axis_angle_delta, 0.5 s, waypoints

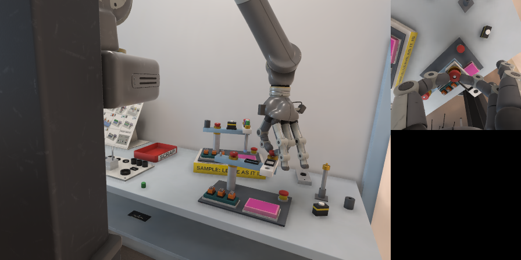R 426 -367 163, -2 -1 -100, -85 -52 2, 20, tips 0 -25 157, 30 99 175, 0 18 159, -30 95 176. Base. Camera -338 -290 385, 95 22 -21, 23 -97 4

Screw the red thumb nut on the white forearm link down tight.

position: 0.0 0.1 -0.1; rotation: 0.00 0.01 -1.00 60.6; gripper: 0.5; thumb: 0.0 0.6 -0.2; index: 0.0 0.0 0.0; middle: 0.0 -0.9 -0.4; ring: 0.0 0.1 -0.1
base: 0.0 0.0 0.0
